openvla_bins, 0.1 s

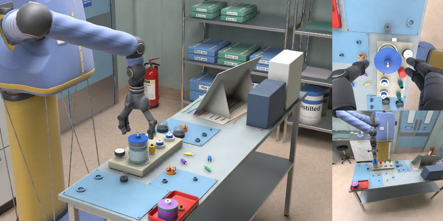R -116 87 2185, 0 92 39, -86 -20 47, 98, tips 0 -61 177, 15 59 178, -15 59 178. Base. Camera 1052, 0 -92 -38

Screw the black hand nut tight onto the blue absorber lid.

126 122 121 127 122 126 124 128 131 128 128 125 128 128 125 128 128 128 128
